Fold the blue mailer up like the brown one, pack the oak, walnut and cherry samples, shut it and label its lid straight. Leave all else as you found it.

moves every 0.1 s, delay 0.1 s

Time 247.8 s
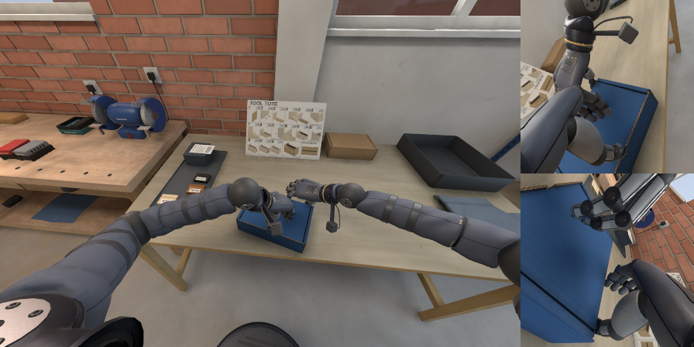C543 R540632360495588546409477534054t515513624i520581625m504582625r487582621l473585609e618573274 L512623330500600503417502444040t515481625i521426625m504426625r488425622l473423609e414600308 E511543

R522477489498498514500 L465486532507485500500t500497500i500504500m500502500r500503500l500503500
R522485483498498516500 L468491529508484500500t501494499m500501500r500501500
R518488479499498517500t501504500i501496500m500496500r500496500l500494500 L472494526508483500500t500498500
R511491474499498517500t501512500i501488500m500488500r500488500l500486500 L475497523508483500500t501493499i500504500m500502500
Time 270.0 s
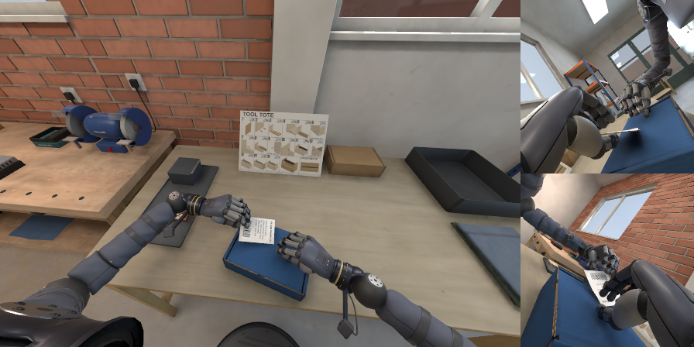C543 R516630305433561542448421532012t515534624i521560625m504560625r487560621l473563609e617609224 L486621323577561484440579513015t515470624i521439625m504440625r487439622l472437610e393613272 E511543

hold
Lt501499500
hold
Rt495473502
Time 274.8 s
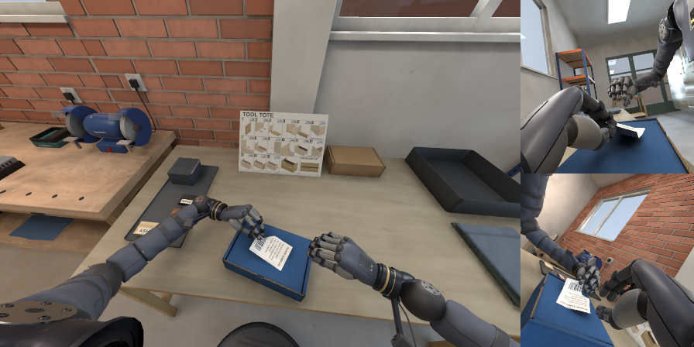C543 R535619298433561542448421532013t515533625i521560625m504560625r487560621l473563609e627592211 L497627317567550445436576490000t516456623i522447625m504446625r487451622l472450609e403617281 E511543

Li498510496
L501503500
L501501500t502493498m501504498
L501494499i499509496
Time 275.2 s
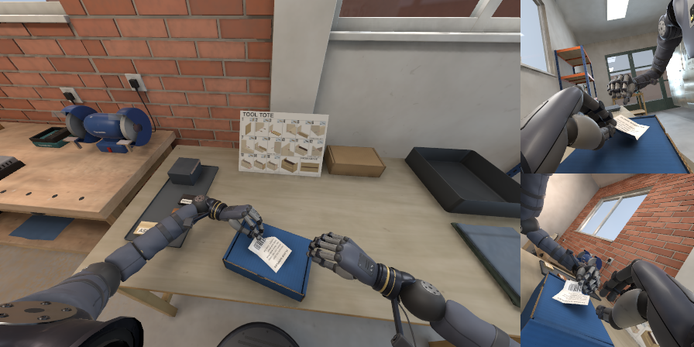C543 R535619298433561542448421532013t515533625i521560625m504560625r487560621l473563609e627592211 L497627317567551446435575491000t515456623i521447625m503447625r487452622l472450609e403616281 E511543

L502487499498499500500
L502485499495497500500t502494498m500502499
L502487498492494501500t502496498i499507497m500501499
L502492497490493501500e493502488
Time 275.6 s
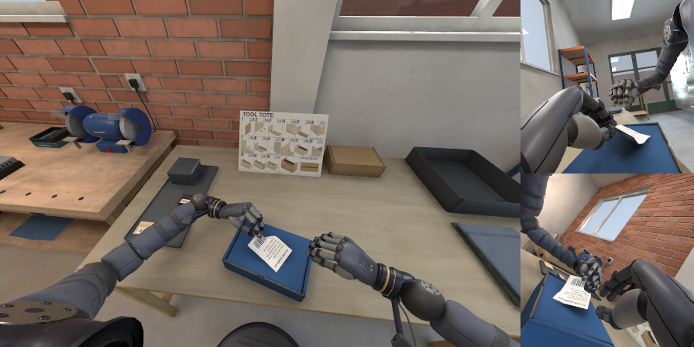C543 R535619298433561542448421532013t515533625i521560625m504560625r487560621l473563609e627592210 L498622316569548445435574483000t515457623i522448625m504448624r487452622l472450609e400615280 E511543

L502495498489492501500
L502497498489492501500
L502497498490492500500
L502498497490493500500
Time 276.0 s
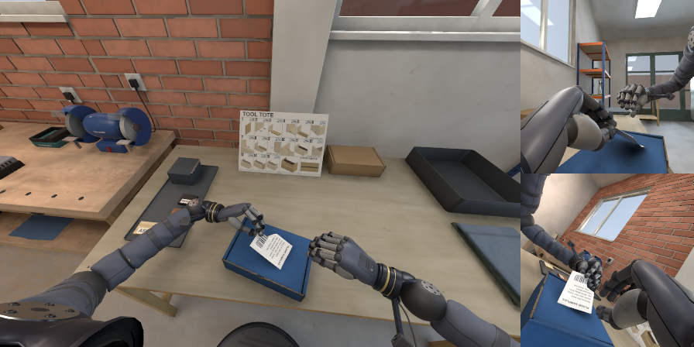C543 R535619298433562542448421532013t515533625i521560625m504560625r487560621l473563609e627592210 L499620315574540447437569464000t515457623i521448625m504448624r487452622l472450609e397615275 E511543

L502498497490493501500
L502498497490492501500
L502498498490493501500
L501499498494496500500
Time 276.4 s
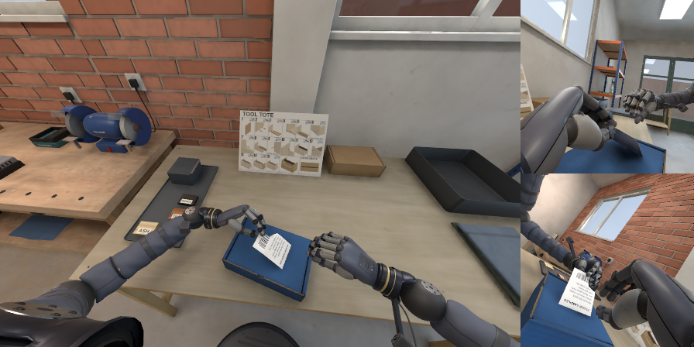C543 R535619298433561542448421532013t515533625i521560625m504560625r487560621l473563609e627592211 L500619314579533449441561448000t515457623i521448625m504448624r487452622l472450609e394615270 E511543

L501500499498498500500
hold
hold
L500501501499498503500
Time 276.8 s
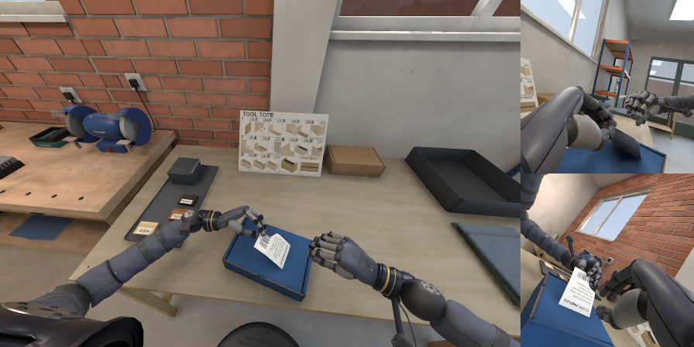C543 R535619298433562542448421532013t515533625i521560625m504560625r487560621l473563609e627592210 L500619314580533450442560445000t515457623i521448625m504448624r487452622l472450609e394615269 E511543

L500503503498496506500
L499505502500496508500
L498508502502498509500
L497509501503499509500
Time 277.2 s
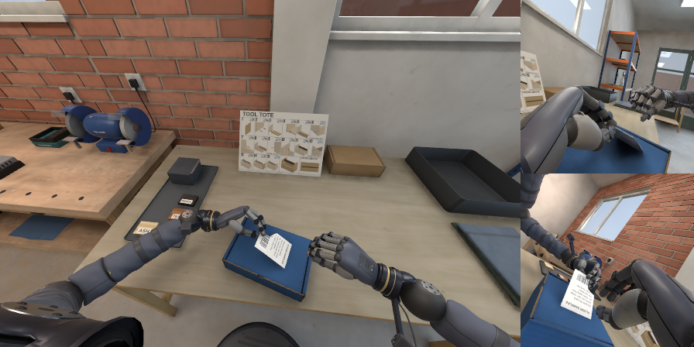C543 R535619298433561542448421532013t515533625i521560625m504560625r487560621l473563609e627592211 L500621315579541454438554442000t515457623i521448625m504448624r487452622l472450609e390611271 E511543

L497510501504500509500
L497510502504500509500
L497509501503500508500
L498505501502500505500
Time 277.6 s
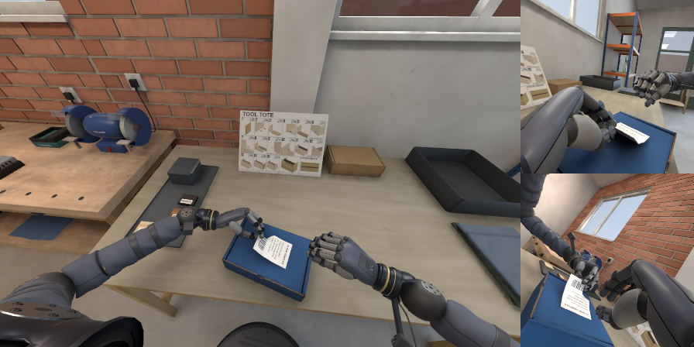C543 R535619298433561542448421532013t515533625i521560625m504560625r487560621l473563609e627592210 L498626316573553456432548445000t515457623i521448625m504448624r487452622l472450609e387606274 E511543

L499502500501500502500
Lt503495499m500500501
Li499508497
R498501501 Lt504493498i499509497m500501500
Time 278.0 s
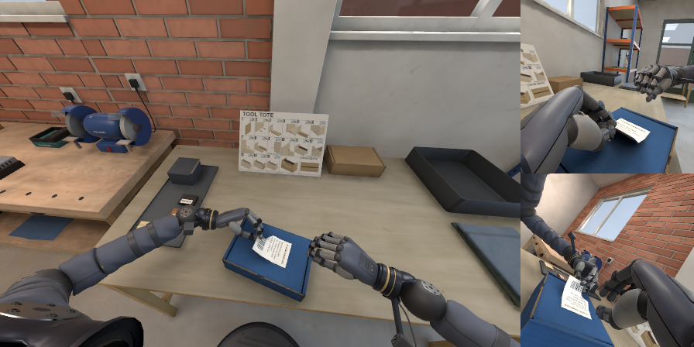C543 R535619298433561542448421532013t515533625i521560625m504560625r487560621l473563609e627592211 L498626316572555457431548445000t515457623i522448625m504448625r487452622l472450609e387606274 E511543

R486503506 Lt504492497i498510496m500502499
R473505512
R466506515 Lt504491497i498511495l500501500
R467509515 Li500510496
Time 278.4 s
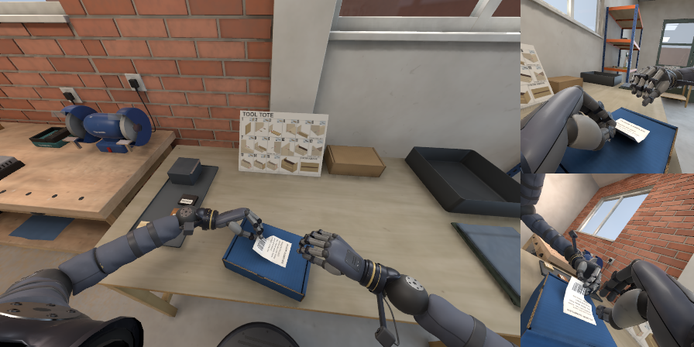C543 R526621302433561542448421532013t515533625i521560625m504560625r487560621l473563609e624599219 L498626316572555457431548445000t515457623i520448625m504448624r487452622l472450609e387606274 E511543

R474516511
R482522507
R490520503 Lt504492497i498511495
R497514501
